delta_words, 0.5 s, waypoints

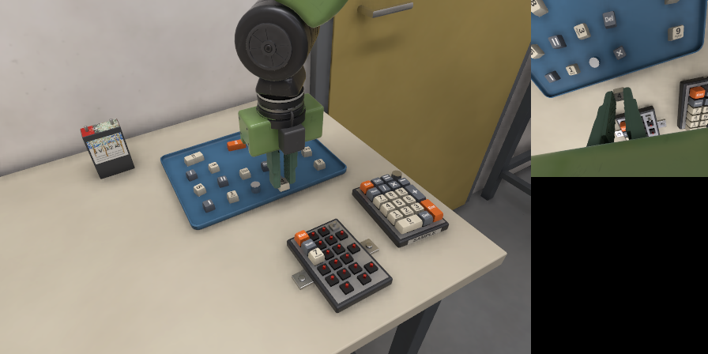R 6 403 456, -1 100 0, 92 0 39, 14. Base. Camera 452, -3 65 76, 100 5 0

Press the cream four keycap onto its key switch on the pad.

R right 38 down 1 near 107 ccw 4 close 14 B500500500
